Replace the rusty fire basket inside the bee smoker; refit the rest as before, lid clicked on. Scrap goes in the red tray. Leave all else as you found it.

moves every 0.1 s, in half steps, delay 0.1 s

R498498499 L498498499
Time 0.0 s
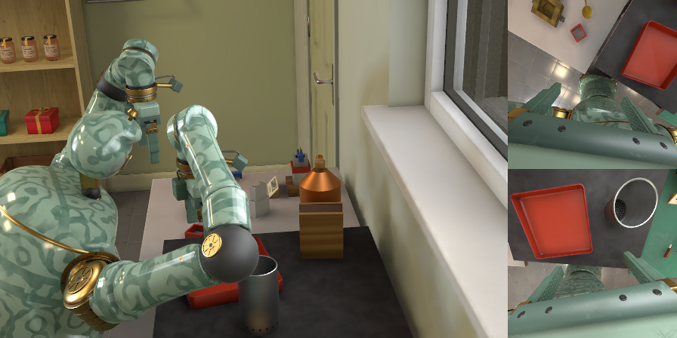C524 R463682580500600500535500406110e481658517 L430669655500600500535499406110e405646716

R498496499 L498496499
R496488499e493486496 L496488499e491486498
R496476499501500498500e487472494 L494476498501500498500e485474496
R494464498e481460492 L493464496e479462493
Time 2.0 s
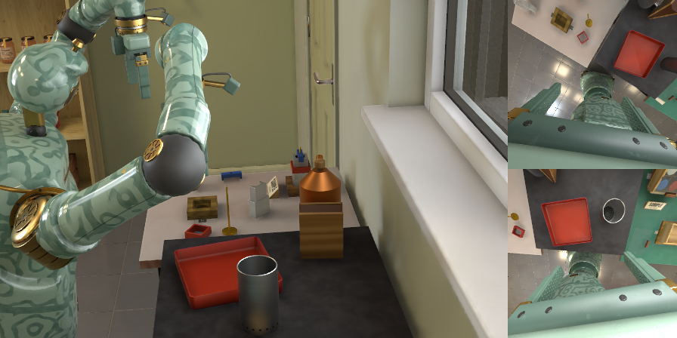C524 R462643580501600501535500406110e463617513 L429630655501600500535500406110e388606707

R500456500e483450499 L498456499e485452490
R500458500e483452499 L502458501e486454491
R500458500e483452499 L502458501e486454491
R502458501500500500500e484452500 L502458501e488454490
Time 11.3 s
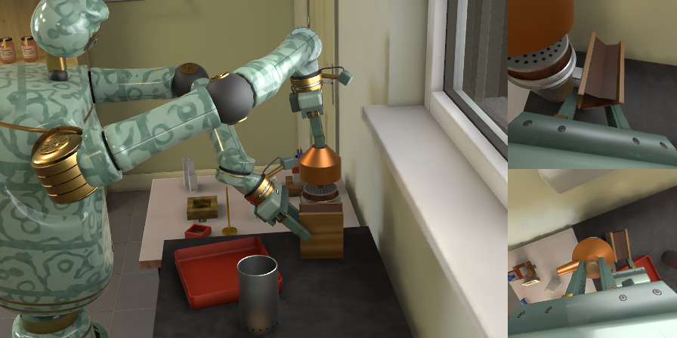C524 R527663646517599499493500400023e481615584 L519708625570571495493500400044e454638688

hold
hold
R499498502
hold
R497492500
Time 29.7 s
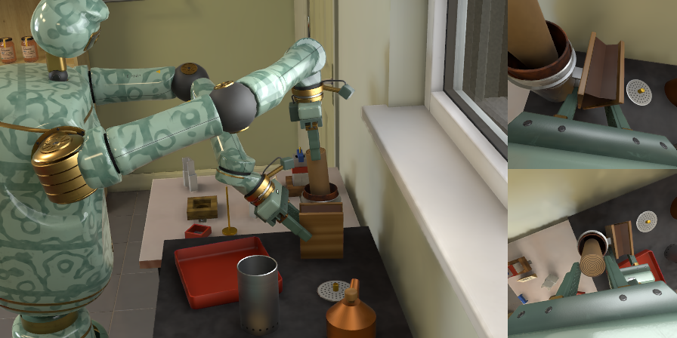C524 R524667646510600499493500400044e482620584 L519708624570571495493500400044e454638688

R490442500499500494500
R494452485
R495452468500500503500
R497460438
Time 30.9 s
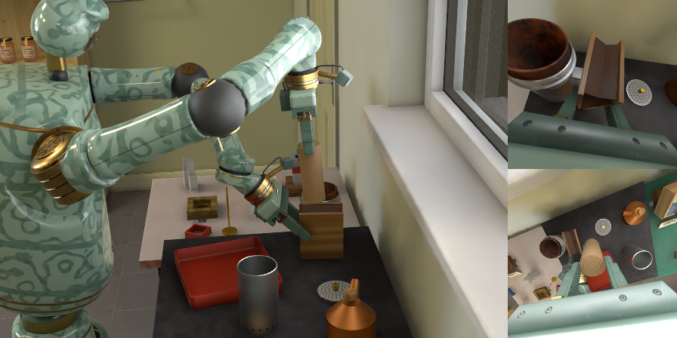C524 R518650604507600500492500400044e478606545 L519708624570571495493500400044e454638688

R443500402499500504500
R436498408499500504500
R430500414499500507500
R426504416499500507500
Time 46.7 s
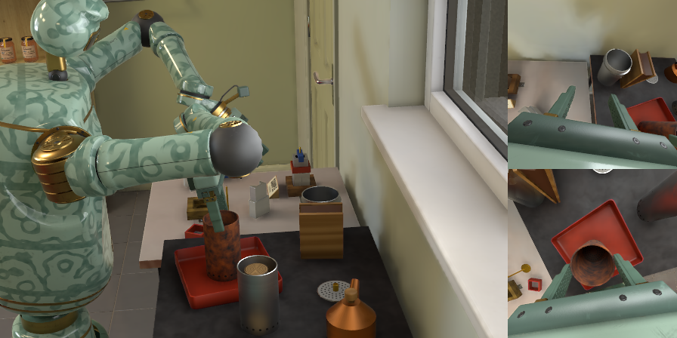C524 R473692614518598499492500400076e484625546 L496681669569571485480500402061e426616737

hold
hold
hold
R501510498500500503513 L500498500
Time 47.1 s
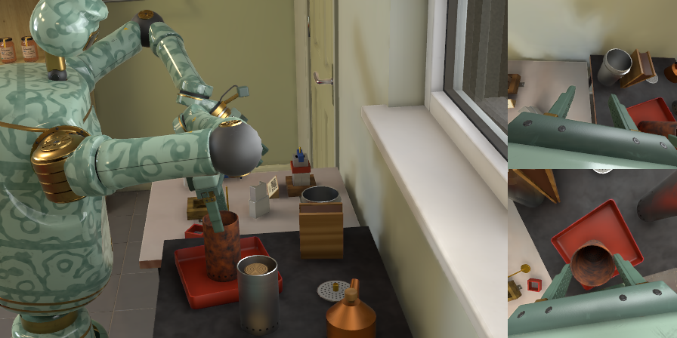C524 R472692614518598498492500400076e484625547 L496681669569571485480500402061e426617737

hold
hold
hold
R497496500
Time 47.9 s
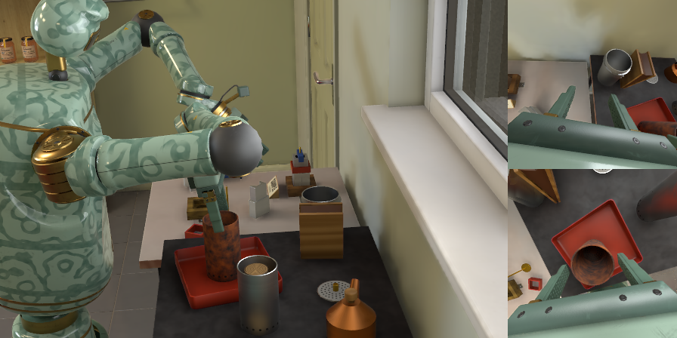C524 R473690614517599499492500400089e484625546 L496681669569571485480500402061e425616737

R510444475
R518454450e476482434
R529470423e466496410
R536484405
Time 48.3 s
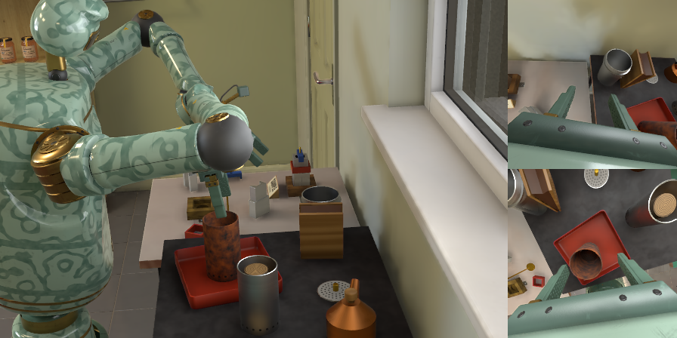C524 R475680607517599499493500400089e481619539 L496681669569571485480500402061e425616737

R539496395
R539502395498500499500
R538508394
R538512397
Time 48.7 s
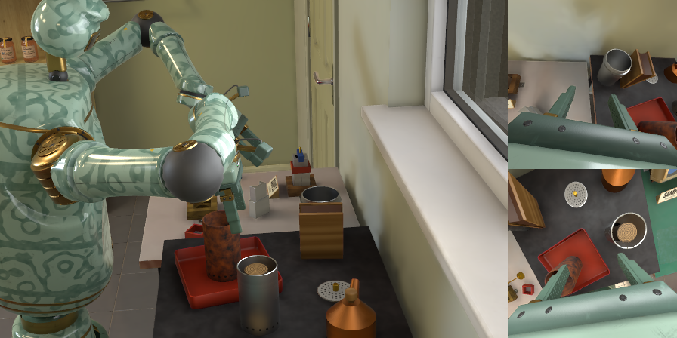C524 R485679583517599499493500400089e466623511 L496681669569571485480500402061e425617737

R536516405
R531522422
R519524448
R509522474
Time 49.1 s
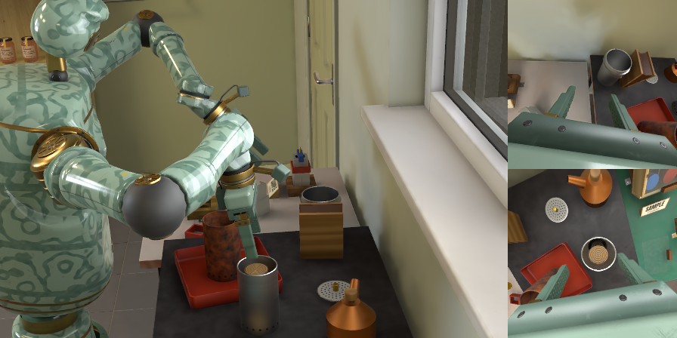C524 R491684566517599499493500400089e454629500 L496681669569571485480500402061e425617737

R503512490
hold
hold
hold
R499508502
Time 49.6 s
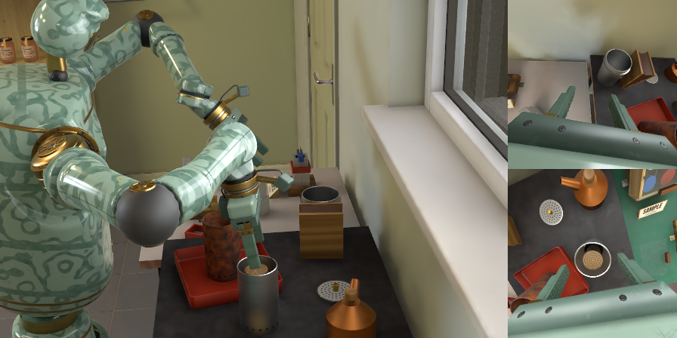C524 R491685565517598498492500400089e453630499 L496681669569571485480500402061e425617737

R499518502
R500528500
R500532500
R497530500
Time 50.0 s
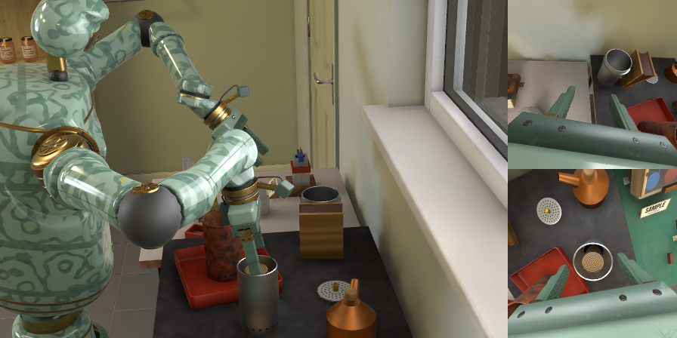C524 R492690565517598498492499400089e454631500 L496681669569571485480500402061e425617737

R497522500
R500512500
hold
hold
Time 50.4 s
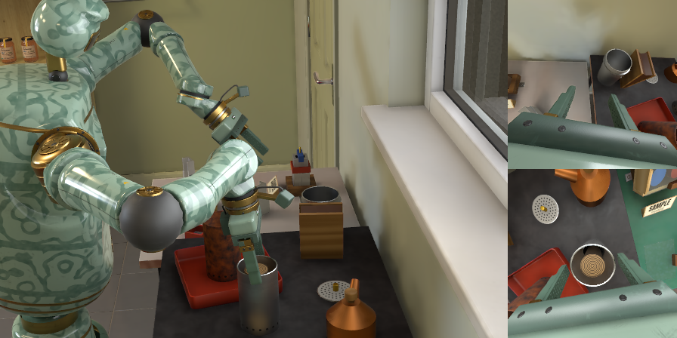C524 R492694565517598498492499400089e454632500 L496681669569571485480500402061e425617737

R497498500500500500460
R497498500500500500460
R498498499500500500460
R500500500500500500490
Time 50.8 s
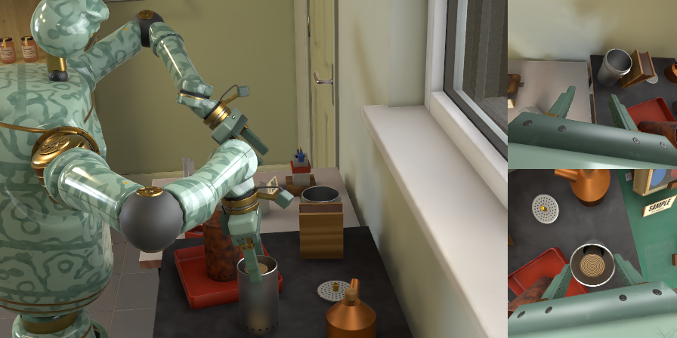C524 R491694565517598498492500400075e454632500 L496681669569571485480500402061e425617737

R500498500500500500490
R500498500500500500490
hold
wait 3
R497488500
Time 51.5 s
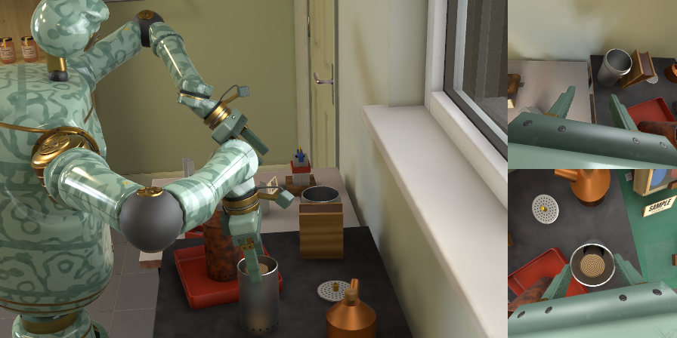C524 R492694565517599498492500400075e454632500 L496681669569571485480500402061e425617737

R499472502
R500446500
R503422503
R507402511
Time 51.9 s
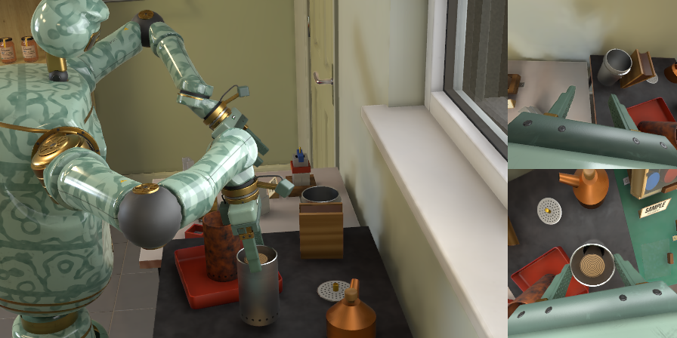C524 R492684565517599498492500400075e454630500 L496681669569571485480500402061e425617737

R512394526e521450525
R522400546e535440539
R529412563
R538430580
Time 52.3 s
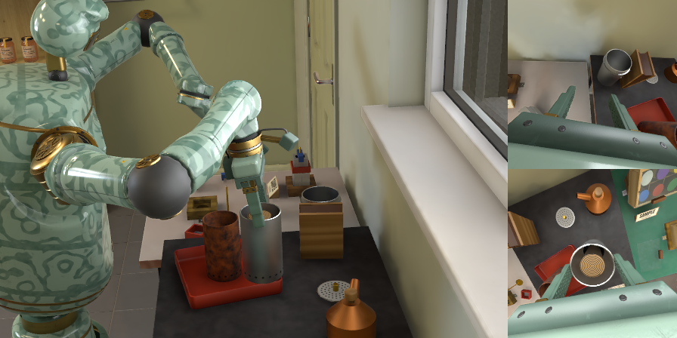C524 R495666572517599499493500400075e458622504 L496681669569571486480500402061e425616737

R542448591500500497500
R545466599
R546476602 L498498499500502500500
R547480603
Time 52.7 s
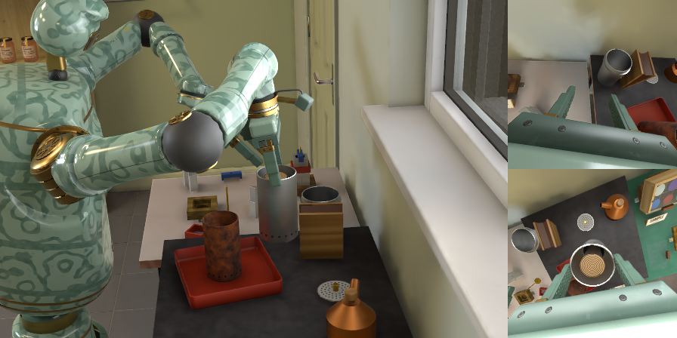C524 R503656591517599498493499400075e470611522 L496681669569571486480500402061e426616737

R547480603
R547480603
R547482603
R547482603
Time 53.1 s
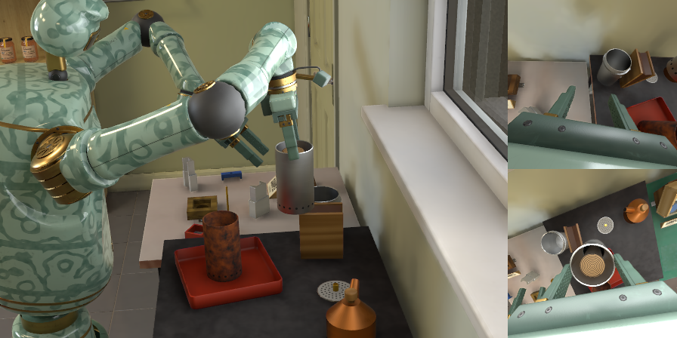C524 R514651616516599498493499400075e479606549 L496681669569571485479500402061e425616737

R548484602
R548492602
R547504598501500496500
R539524581
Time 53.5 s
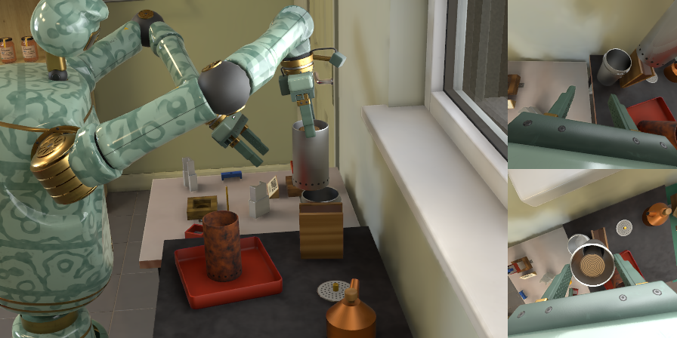C524 R523650637516599499493500400075e480606575 L496681669569571485479500402061e425616737

R529540560500500497500
R516542531
R507532511
R501518498
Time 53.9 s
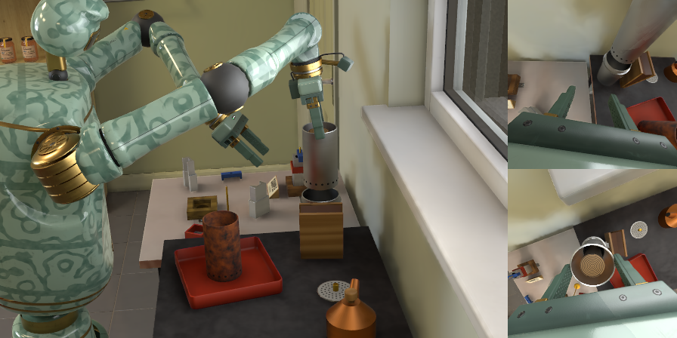C524 R527657646517599498492500400075e479611585 L496681669569571485479500402061e425616737

hold
hold
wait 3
R500498497
hold
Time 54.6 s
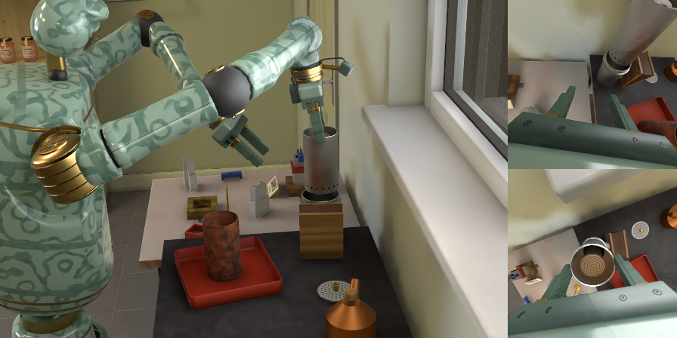C524 R527658645517599499493500400075e480612585 L496681669569571485479500402061e425616737

R500498497
hold
hold
R496506502
R492516504
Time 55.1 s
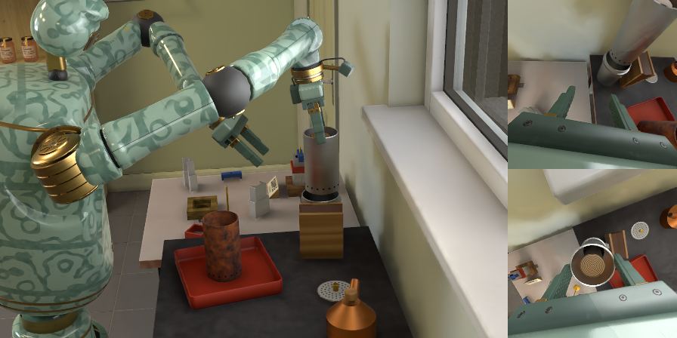C524 R527658645517599499493500400075e480612585 L496681669569571485479500402061e425616737

R493524502
R496526502
R497530500
R497536500
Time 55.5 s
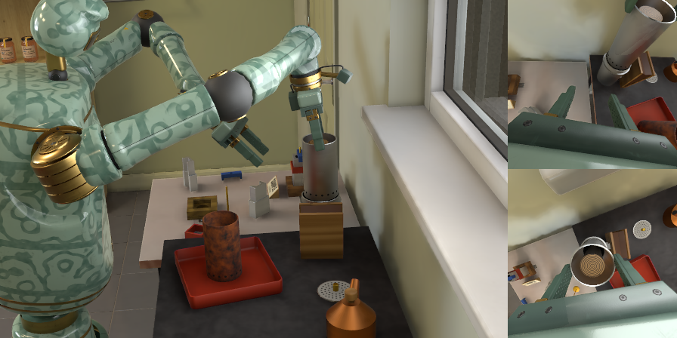C524 R527663646517598498492500400075e481615584 L496681669569571485479500402061e425616737

R497554500
R496570499
R496584499
R498582499
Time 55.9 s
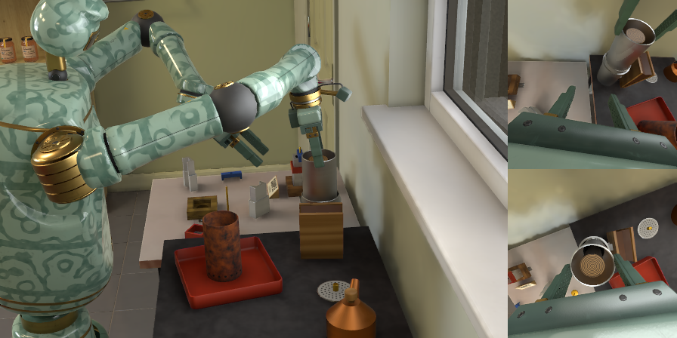C524 R526674646517598498492500400075e483621583 L496681669569571485479500402061e425616737

R498570499
R497552497
R496534499
R497520500
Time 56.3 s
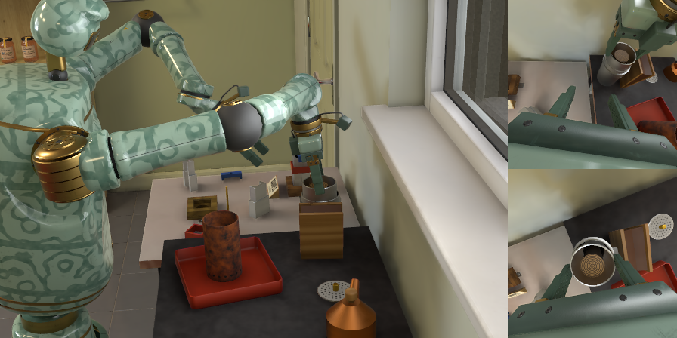C524 R527690646517598498492500400075e484629582 L496681669569571485479500402061e425616737

R497510500
hold
hold
R500502500500500500513
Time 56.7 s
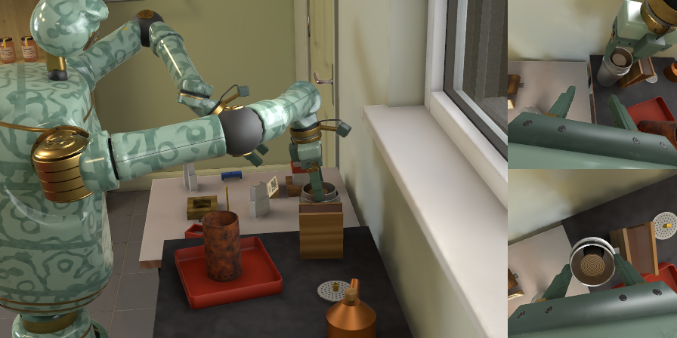C524 R526692646517598498492500400075e485631582 L496681669569571485479500402061e425616737

hold
hold
hold
R498492499
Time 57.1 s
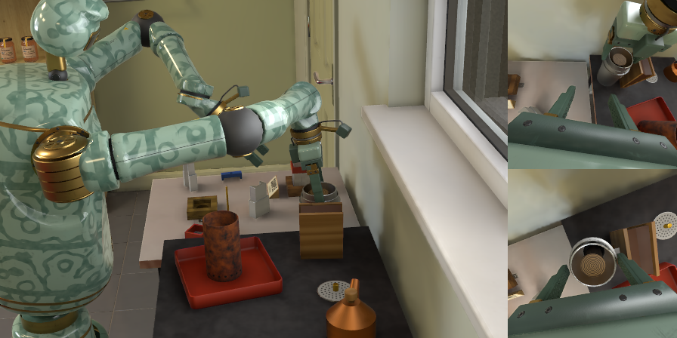C524 R527693646517598498492500400088e485631582 L496681669569571485479500402061e425616737

R498482499
R498472499
R500464497
R501460483e502484478
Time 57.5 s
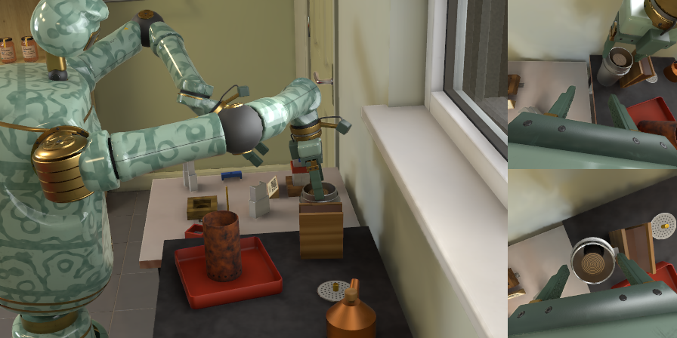C524 R526689645517598498492500400088e484628582 L496681669569571485479500402061e425616737

R503462458
R505472431500500500494
R507476410
R506482399499500502493
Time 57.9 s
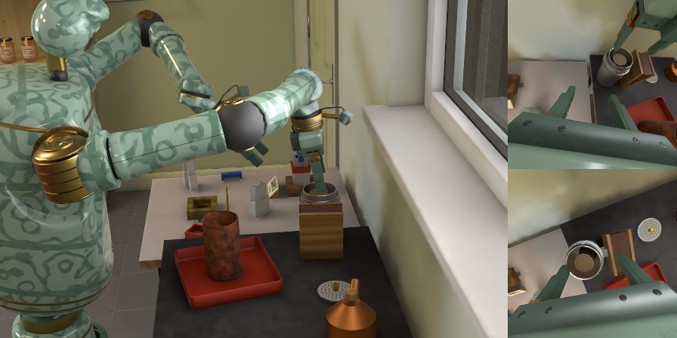C524 R527683638518598499492500400083e486625573 L496681669569571485479500402061e425616737

R507484394
R507490394500500503493
R507494394
R507506397499500502493
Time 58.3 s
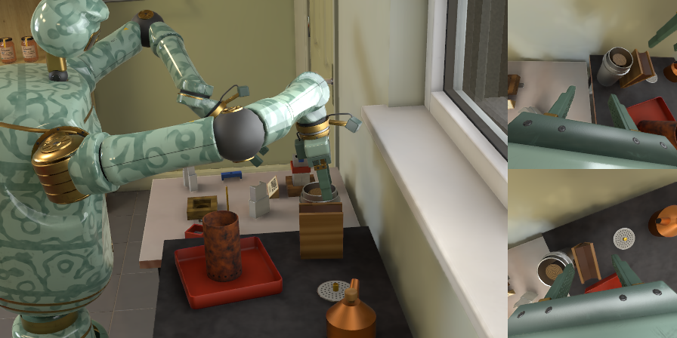C524 R529679614517598499493500400069e484622548 L496681669569571485479500402061e425617737

R507524403
R506550414500500500491
R503572433
R501588454500500500492
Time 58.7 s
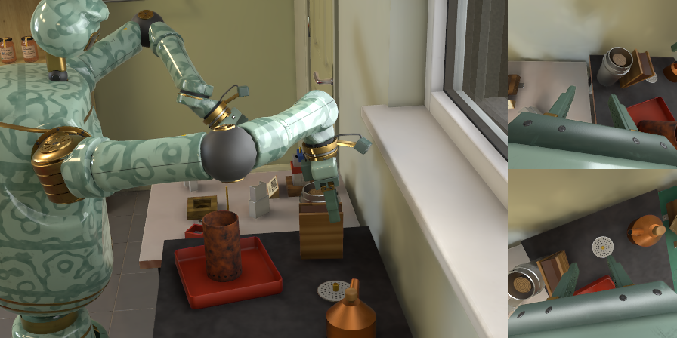C524 R531687595517598499493501400053e481627534 L496681669569571485479500402061e425617737

R499598476
R498596490499500502487
R498584496
R498562499
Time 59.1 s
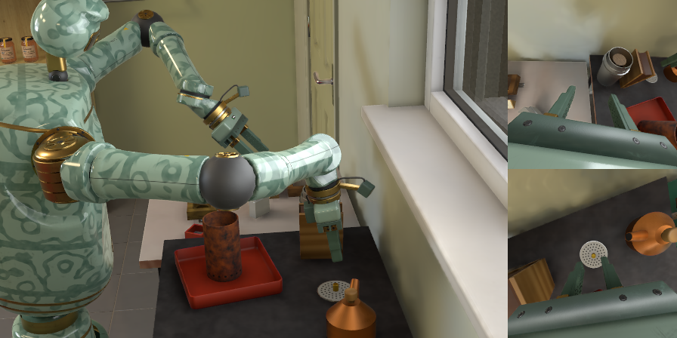C524 R531706590517599499493500400032e481637533 L496681669569571485479500402061e425616737

R497540500
R499520502
R499508502
hold
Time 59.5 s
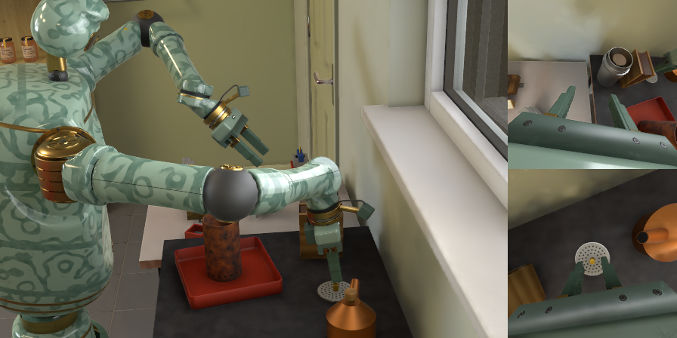C524 R531714590517599498493500400032e482640534 L496681669569571485479500402061e425616737

hold
R498498499
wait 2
R500506500
R500512500
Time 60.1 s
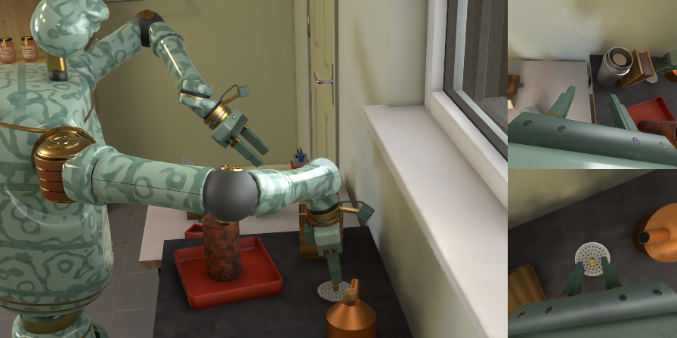C524 R531714590517599499493500400032e481640534 L496681669569571485479500402061e425616737

R497522500
R498528499
R498526499
R500518500
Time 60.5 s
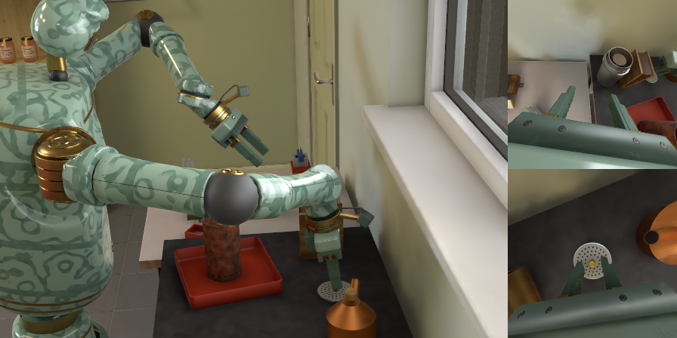C524 R531719590517599498492500400032e482643535 L496681669569571485479500402061e425616737

R499508502
hold
hold
R498498499501500498496
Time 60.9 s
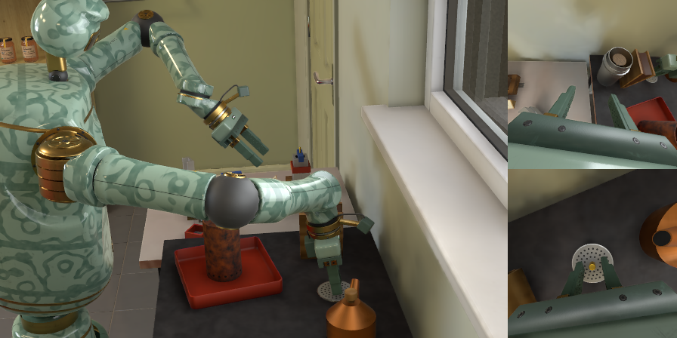C524 R531721590517599499492500400032e482644535 L496681669569571485479500402061e425616737

hold
R498498499500500500496
R500500500
R500500500500500500496
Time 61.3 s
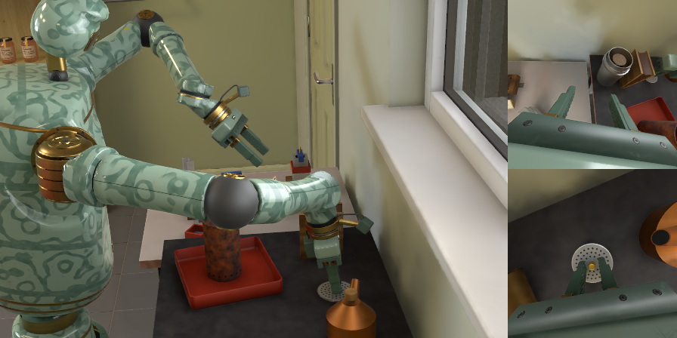C524 R531721590517599499492500400024e482644535 L496681669569571485479500402061e425616737

hold
R498498499500500500496
hold
R500498500500500500496
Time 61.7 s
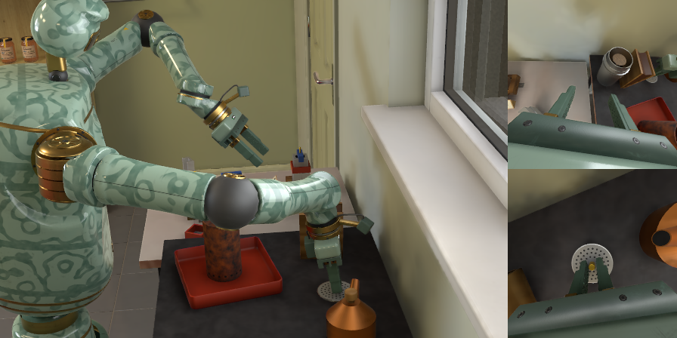C524 R531721590517599499493500400016e482644535 L496681669569571485479500402061e425616737

hold
R499498502500500500497
hold
hold
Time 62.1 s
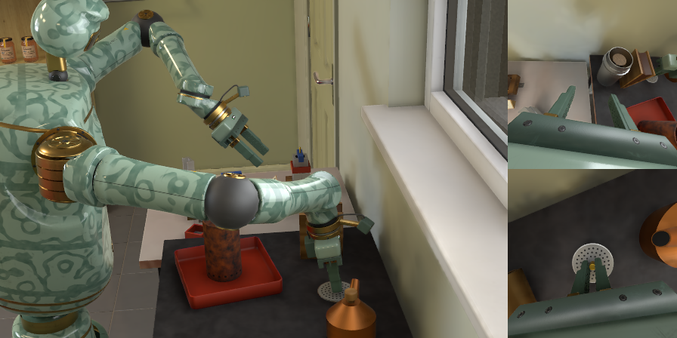C524 R531721590517599499492500400011e482644535 L496681669569571485479500402061e425616737

R498498499500500500497
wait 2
R500500500
hold
R500498500
R500488500
R500474500
R500452500
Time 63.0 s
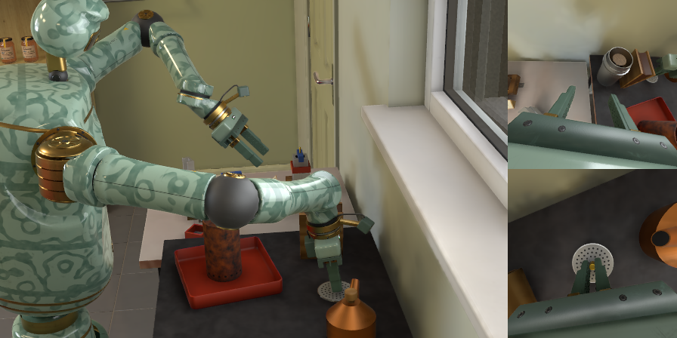C524 R531720590517599499493500400010e482642535 L496681669569571485479500402061e425616737

R499432502
R499412502
R499400504
R499394517498500499500
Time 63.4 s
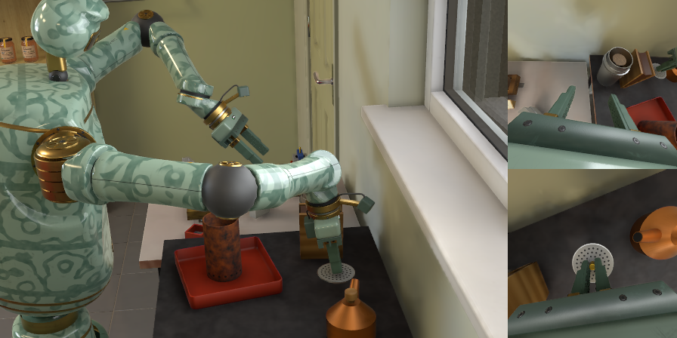C524 R531705590517599499493500400010e481634533 L496681669569571485479500402061e425616737

R498398534
R497412557
R496428574
R493450590
